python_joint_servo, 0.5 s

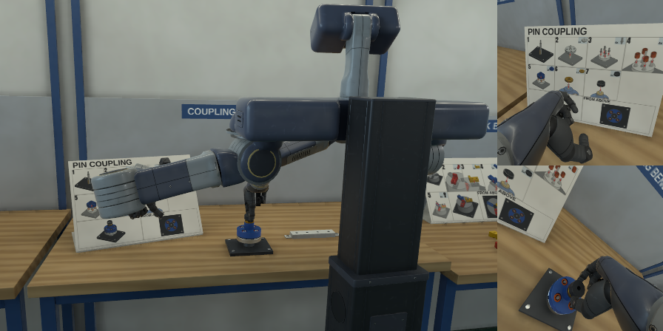R joints -12 97 -109 87 60 -83 110, 445 120 113, 2 0 -100, 100 -8 2, 14, tips 15 27 124, 17 68 126, 6 44 69, -9 40 61, -21 40 56. L joints 95 78 -100 99 61 -35 69, 501 432 112, 36 -41 -84, -75 -67 0, 27, tips 16 -18 106, 16 -76 108, 6 -43 74, -10 -40 66, -22 -39 60. Torso joints 603. Base. Camera -819 458 548, 95 -25 -20, -25 -97 3
right.servo_j([-0.212, 1.690, -1.900, 1.516, 1.051, -1.440, 1.921])
right.gripper.move(0.014)
right.move_thumb(0.015, 0.027, 0.124)
right.move_index(0.017, 0.068, 0.126)
right.move_middle(0.006, 0.044, 0.069)
right.move_ring(-0.009, 0.040, 0.061)
right.move_little(-0.021, 0.040, 0.056)
left.servo_j([1.651, 1.369, -1.753, 1.731, 1.063, -0.616, 1.203])
left.gripper.move(0.027)
left.move_thumb(0.016, -0.018, 0.106)
left.move_index(0.016, -0.076, 0.108)
left.move_middle(0.006, -0.043, 0.074)
left.move_ring(-0.010, -0.040, 0.066)
left.move_little(-0.022, -0.039, 0.060)
torso.move(0.603)
base.move(0.000, 0.000, 0.000)

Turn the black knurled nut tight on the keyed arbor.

right.servo_j([-0.367, 1.633, -1.858, 1.279, 1.167, -1.706, 2.193])
right.gripper.move(0.000)
right.move_thumb(0.020, 0.058, 0.112)
right.move_index(0.021, 0.033, 0.110)
right.move_middle(0.007, 0.044, 0.064)
right.move_ring(-0.009, 0.041, 0.057)
right.move_little(-0.021, 0.041, 0.052)
left.servo_j([1.652, 1.368, -1.754, 1.731, 1.062, -0.615, 1.203])
left.move_thumb(0.016, -0.018, 0.107)
left.move_little(-0.021, -0.039, 0.060)
